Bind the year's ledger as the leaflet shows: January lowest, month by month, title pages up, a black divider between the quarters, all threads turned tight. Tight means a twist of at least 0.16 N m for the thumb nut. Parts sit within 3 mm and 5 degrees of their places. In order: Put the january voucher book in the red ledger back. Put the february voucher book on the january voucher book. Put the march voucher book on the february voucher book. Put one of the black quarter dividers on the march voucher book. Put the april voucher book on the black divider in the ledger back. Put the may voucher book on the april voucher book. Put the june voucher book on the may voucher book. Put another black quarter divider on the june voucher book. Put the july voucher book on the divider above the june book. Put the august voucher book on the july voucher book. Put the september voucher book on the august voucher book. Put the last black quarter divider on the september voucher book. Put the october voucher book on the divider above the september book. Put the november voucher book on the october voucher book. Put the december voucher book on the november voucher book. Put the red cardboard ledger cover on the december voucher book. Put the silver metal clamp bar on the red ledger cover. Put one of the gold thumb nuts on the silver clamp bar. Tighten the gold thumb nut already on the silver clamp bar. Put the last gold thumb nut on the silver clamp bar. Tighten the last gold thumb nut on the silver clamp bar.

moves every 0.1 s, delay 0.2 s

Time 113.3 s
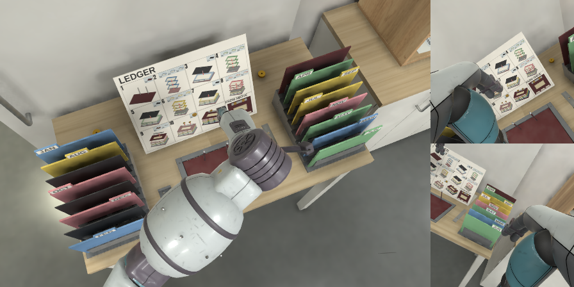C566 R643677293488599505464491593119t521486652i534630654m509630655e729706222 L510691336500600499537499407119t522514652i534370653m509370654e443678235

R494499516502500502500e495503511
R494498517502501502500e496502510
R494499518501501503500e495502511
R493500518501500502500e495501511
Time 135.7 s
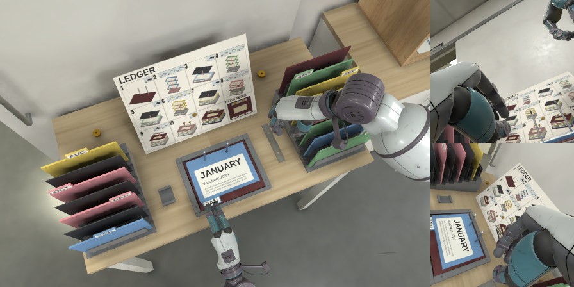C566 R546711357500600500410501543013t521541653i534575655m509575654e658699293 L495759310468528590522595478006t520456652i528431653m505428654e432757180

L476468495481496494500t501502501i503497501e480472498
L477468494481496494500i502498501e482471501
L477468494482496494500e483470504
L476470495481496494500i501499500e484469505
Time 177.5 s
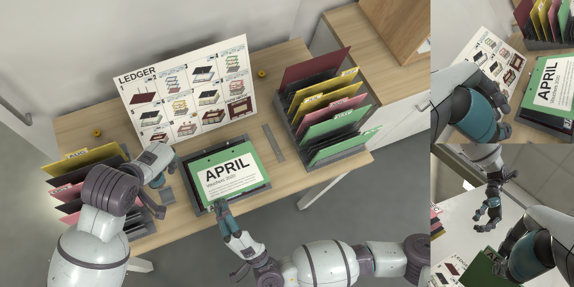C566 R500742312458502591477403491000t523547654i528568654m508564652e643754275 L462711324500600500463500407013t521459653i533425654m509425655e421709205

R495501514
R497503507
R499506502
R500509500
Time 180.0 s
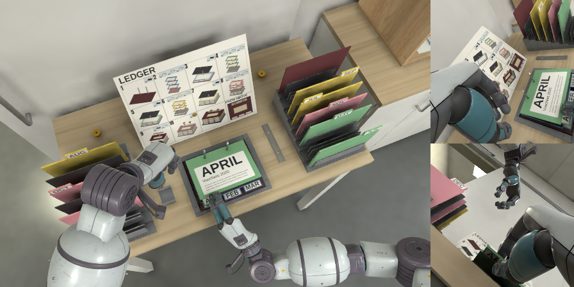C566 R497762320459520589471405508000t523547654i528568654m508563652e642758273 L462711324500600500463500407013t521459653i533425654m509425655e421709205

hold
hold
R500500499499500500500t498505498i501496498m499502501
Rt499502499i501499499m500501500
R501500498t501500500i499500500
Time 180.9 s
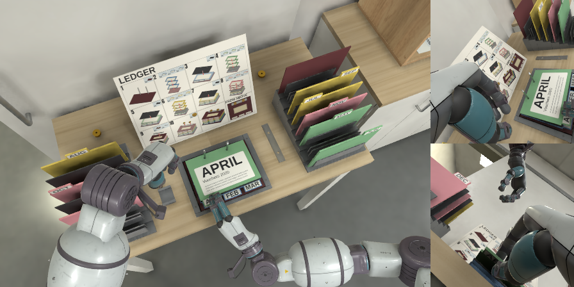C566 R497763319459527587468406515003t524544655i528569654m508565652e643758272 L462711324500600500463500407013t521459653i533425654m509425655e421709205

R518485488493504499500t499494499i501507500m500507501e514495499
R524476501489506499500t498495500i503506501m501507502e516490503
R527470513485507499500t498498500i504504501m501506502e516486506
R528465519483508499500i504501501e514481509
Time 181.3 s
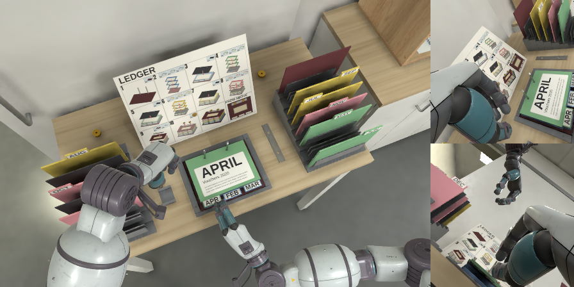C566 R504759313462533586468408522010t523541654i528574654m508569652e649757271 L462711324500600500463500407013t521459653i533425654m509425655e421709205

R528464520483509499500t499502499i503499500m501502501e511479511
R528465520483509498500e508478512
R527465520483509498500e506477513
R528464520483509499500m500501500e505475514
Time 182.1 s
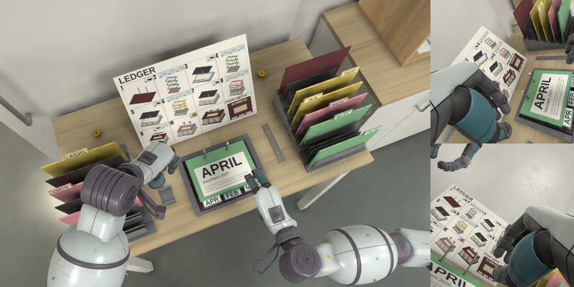C566 R528732328482572567476431568013t521541653i533575655m509575654e657737281 L462711324500600500463500407013t521459653i533425654m509425655e421709205

R540471530486505498500e521469505
R542474532488503498500e527471500
R542477532490500498500e531474495
R543483533492498498500e534477491
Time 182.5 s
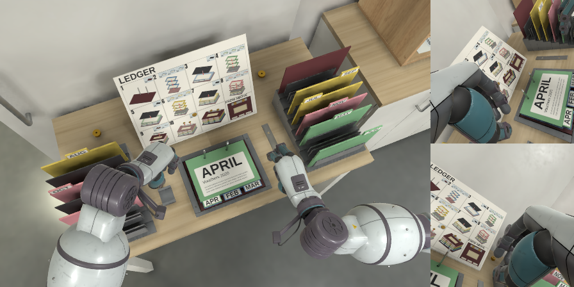C566 R544720339489585552480447583013t521541653i533575655m509575654e666725283 L462711324500600500463500407013t521459653i533425654m509425655e421709205

R544485534493497499500e536478488
R545488534495496500500e536481485
R545490534496495500500e535482483
R545492534497494499500
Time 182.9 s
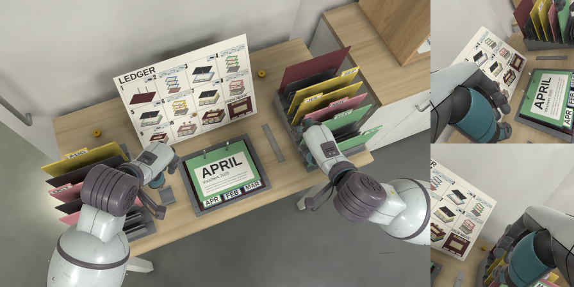C566 R562713353490591541477458587013t521541653i533575655m509575654e680716279 L462711324500600500463500407013t521459653i533425654m509425655e421709205

R545492534497494499500
R545497533497495500500
R543501531498496500500
R535506524
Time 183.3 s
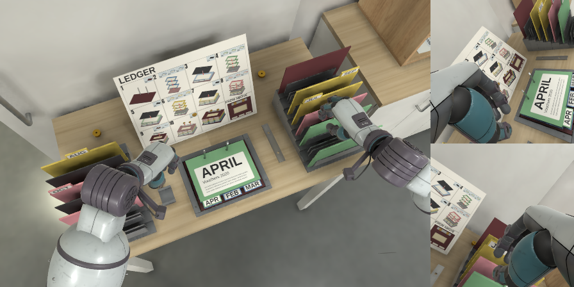C566 R578710365488592536470462587013t521541653i533575655m509575654e689711274 L462711324500600500463500407013t521459653i533425654m509425655e421709205

R524508515500499500500e512495491
R512506507
hold
hold
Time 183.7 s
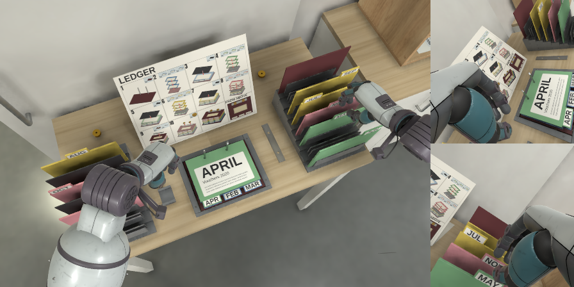C566 R593712375487593534466464587013t521541653i533575655m509575654e697708268 L462711324500600500463500407013t521459653i533425654m509425655e421709205

hold
R499508500
R499516500501500501500
R499521500
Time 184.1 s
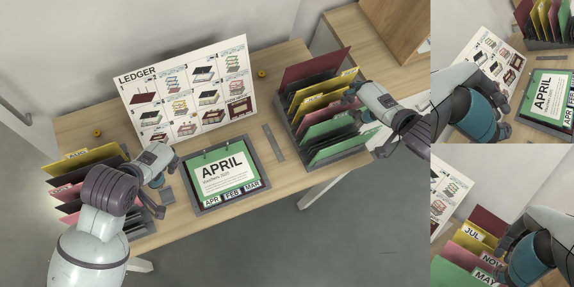C566 R593712375487593534466463587013t521541653i533575655m509575654e697708268 L462711324500600500463500407013t521459653i533425654m509425655e421709205

R500521500501501501500
R500518500
R500516500
R500513500
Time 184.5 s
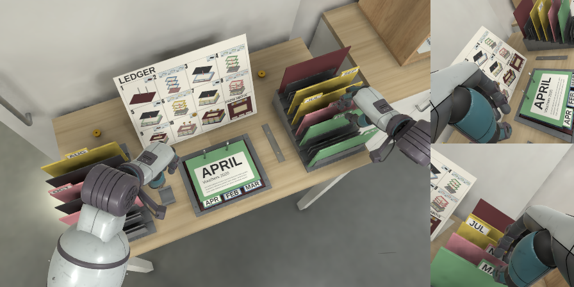C566 R593720375486592535467462586013t521541653i533575655m509575654e698711266 L462711324500600500463500407013t521459653i533425654m509425655e421709205

R500512500
R500507500
hold
hold
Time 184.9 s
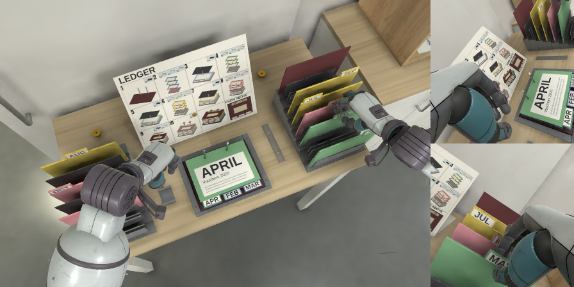C566 R593725375486592536467462586013t521541653i533575655m509575654e698713265 L462711324500600500463500407013t521459653i533425654m509425655e421709205

Rt501509499i496490498m497491498
Rt501511499i496488497
hold
Rt501511498i499490496m499494498
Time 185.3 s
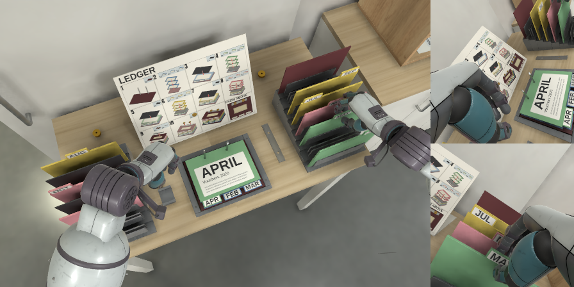C566 R593725375486592536467462586003t522546653i530569654m507569653e698713265 L462711324500600500463500407013t521459653i533425654m509425655e421709205

Rt502517496i500485494m500491497
Rt503523493i500483492m500489496
Rt504528490i499482492m501487494
Rt505531487m501486492
Rt505532487m502484491
hold
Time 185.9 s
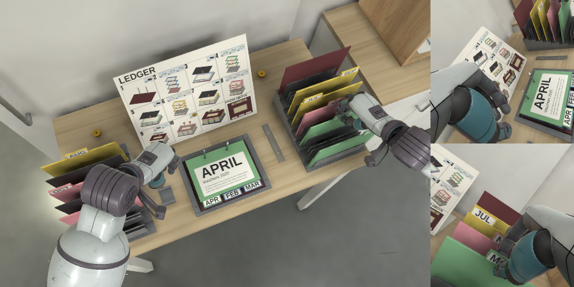C566 R593725375486592535467462586000t522547654i531567653m505568654e698713265 L462711324500600500463500407013t521459653i533425654m509425655e421709205

hold
R500490501
R499478501
R496462500e496488508
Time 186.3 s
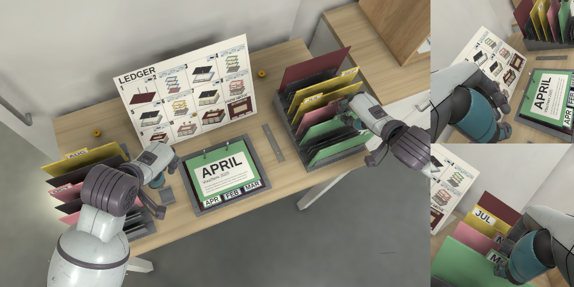C566 R593725375486593535467462586000t522547654i529568653m507568654e698712266 L462711324500600500463500407013t521459653i533425654m509425655e421709205

R491455497e491488512
R475462490e484494516
R459479484501500500500e477502519
R449492481e470507522
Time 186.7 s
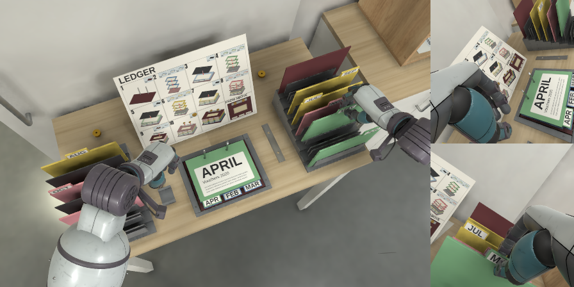C566 R590710375486593535467462586000t522547654i529568653m507567654e694708271 L462711324500600500463500407013t521459653i533425654m509425655e421709205

R447496481e467509522
R447496480e464509522
R448495480e463507522
R448496479e461506521
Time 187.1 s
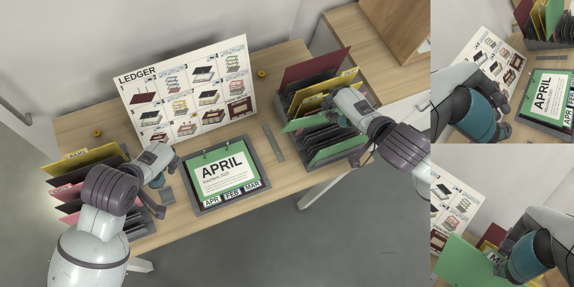C566 R570706367486592535467462586000t523547654i529567653m507565653e681712279 L462711324500600499463500407013t521459653i533425654m509425655e421709205

R449497479501500500500e461507519
R450497476504500501500e464508515
R454502472507500502500e471512510
R466505469512499505500e485517501
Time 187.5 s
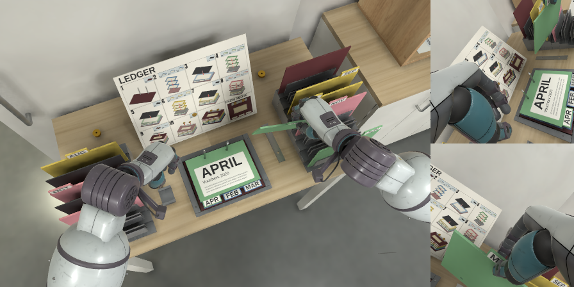C566 R549705358485592536467461586000t523547654i529567653m507563652e665714287 L462711324500600500463500407013t521459653i533425654m509425655e421709205

R478509468516499506500e499523493
R487511469518499507500
R490511471518498507500
R491514473517498506500
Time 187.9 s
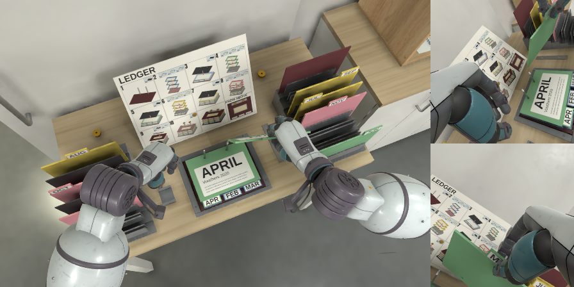C566 R535707346480583552470444577000t523547654i529567653m507563652e662723286 L462711324500600500463500407013t521459653i533425654m509425655e421709205

R490515474517499506500
R488518475518499507500e502531484
R488520476518499507500
R489523477518499506500
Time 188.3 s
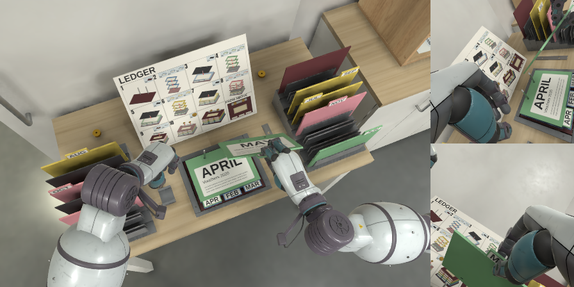C566 R532711337473568568474427563000t523547654i529567653m507563652e663732281 L462711324500600500463500407013t521459653i533425654m509425655e421709205

R489525479518499506500
R487528481518499507500e495535479
R486531483518500507500e492533479
R486533484519500506500e490532479
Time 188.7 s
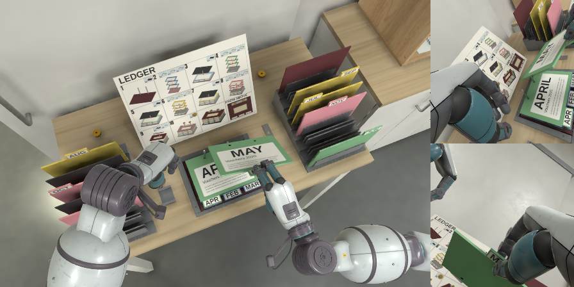C566 R526720327465543583482410539000t523547654i529567653m507563652e662749271 L462711324500600500463500407013t521459653i533425654m509425655e421709205

R485534485519500506500e488529481
R485535485518499506500
R486532486517499506500
R489526489514499504500
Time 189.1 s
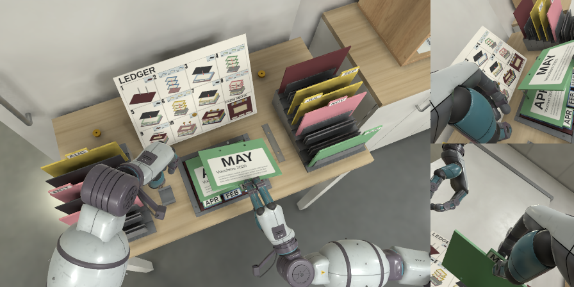C566 R521730321463521590489402518000t523547654i529567653m507563652e659759265 L462711324500600500463500407013t521459653i533425654m509425655e421709205

R492518493510500503500
R496509497
R499504499502500500500
hold
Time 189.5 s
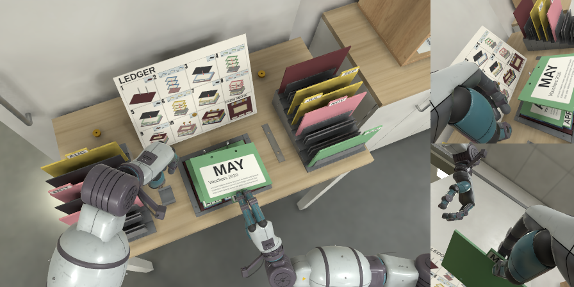C566 R516740316461499592496400498000t523547654i529567653m507563652e653767260 L462711324500600500463500407013t521459653i533425654m509425655e421709205

hold
hold
hold
R500500500500499498500
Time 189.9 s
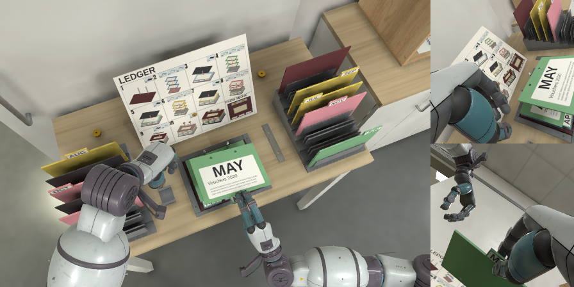C566 R516741316461499592496400497000t523547654i529567653m507563652e653766261 L462711324500600500463500407013t521459653i533425654m509425655e421709205

R500500499501499495500
R500500499501498492500e511489506
R500501498501497491500
R500500499501497492500
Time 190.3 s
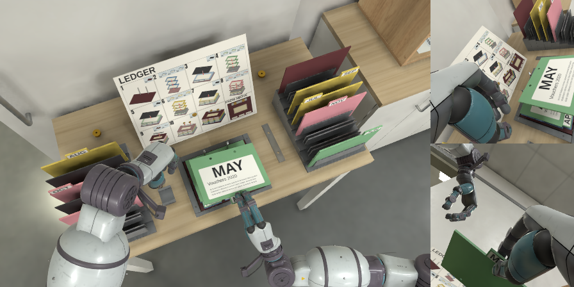C566 R516741316460500592493400496000t523547654i529567653m507563652e655765261 L462711324500600500463500407013t521459653i533425654m509425655e421709205

R500500499501498494500
R500500499501499496500
R500500500
hold
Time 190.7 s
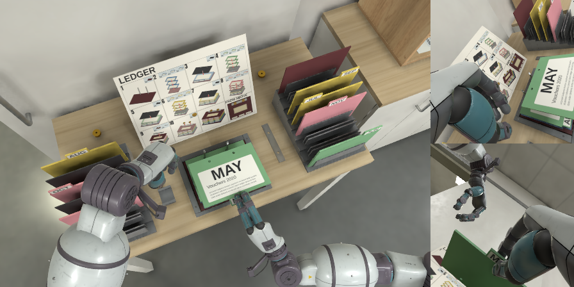C566 R515741315458503590481402495000t523547654i529567653m507563652e659761263 L462711324500600500463500407013t521459653i533425654m509425655e421709205

hold
R498500505
R495500512
R493500520
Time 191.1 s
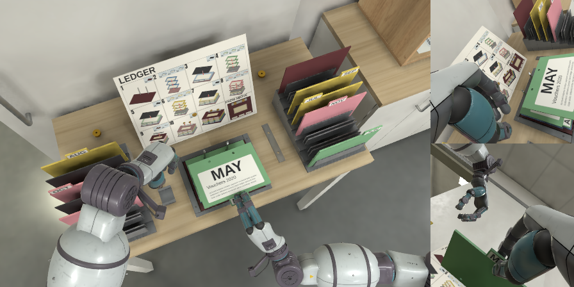C566 R515741316457504590480402494000t523547654i529567653m507563652e659761263 L462711324500600500463500407013t521459653i533425654m509425655e421709205

R492500523e491495509
R492500520e491495509
R494501514
R497504507
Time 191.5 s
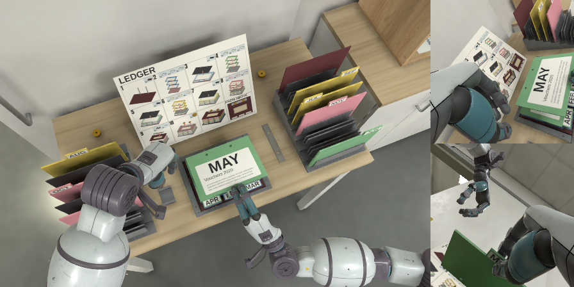C566 R512741324457503590480402494000t523547654i529567653m507563652e655759266 L462711324500600500463500407013t521459653i533425654m509425655e421709205

R499506503
R500509500
R500509499
R500510499
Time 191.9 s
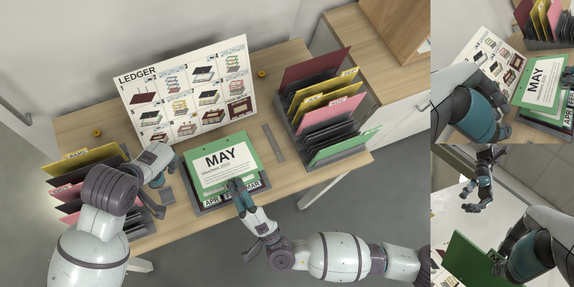C566 R511743327457503590480402494000t523547654i529567653m507563652e654760266 L462711324500600500463500407013t521459653i533425654m509425655e421709205

R500510500
R500510500
R500508500
hold
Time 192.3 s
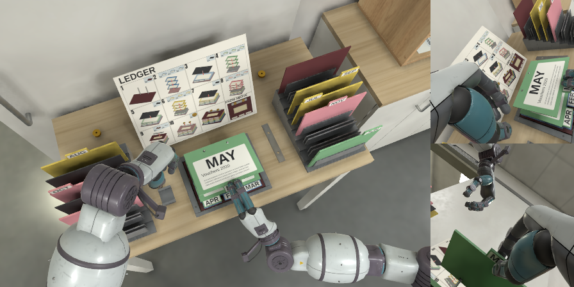C566 R511747327457503590480402494000t523547654i529567653m507563652e654761265 L462711324500600500463500407013t521459653i533425654m509425655e421709205

hold
R500500500
hold
R500501500
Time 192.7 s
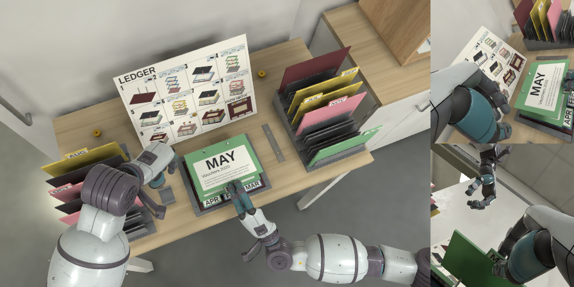C566 R511749327457504590480402494000t523547654i529567653m507563652e654762265 L462711324500600500463500407013t521459653i533425654m509425655e421709205

R500506499
R500511499e499500500
R500515499
R500514500
R500512500499500499500 L500500500
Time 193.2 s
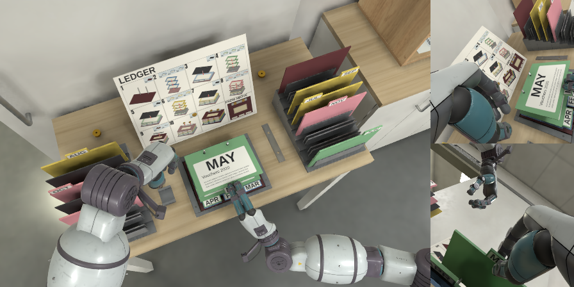C566 R511752326457504590480402494000t523547654i529567653m507563652e653762265 L462711324500600500463500407013t521459653i533425654m509425655e421709205

R500508501498500499500
R500505501495500498500
R500504502491500496500
R500502502488500495500
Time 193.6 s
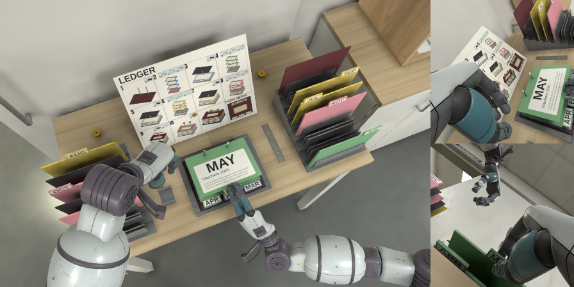C566 R511757327457505590479402496000t523547654i529567653m507563652e653763264 L462711324500600500463500407013t521459653i533425654m509425655e421709205

R500502500486500495500
R500503499489500496500e505495503
R500502500492500497500
R500501500
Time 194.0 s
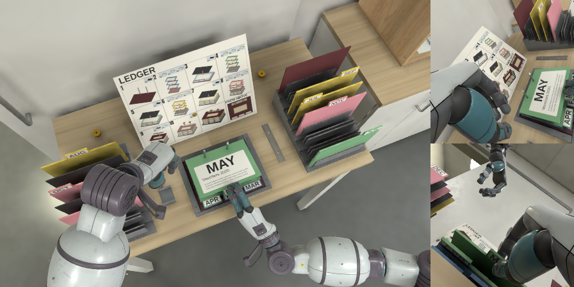C566 R511759327458524588473405513000t523547654i529567653m507563652e656762264 L462711324500600500463500407013t521459653i533425654m509425655e421709205

hold
hold
hold
Rt499504498i501498499m500502500
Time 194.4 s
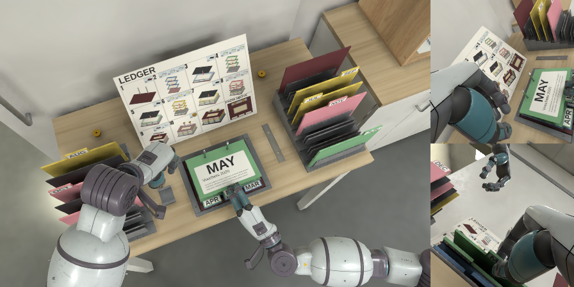C566 R511760327459529586471406518000t523546654i529567653m507563651e656761264 L462711324500600500463500407013t521459653i533425654m509425655e421709205

Rt500499500i500499500m500499500
R501500499i500501500m500501500
R502500496t500501500
R504500490t500501500i499501500m500501500
R507498483499500500500i499501500m500502500
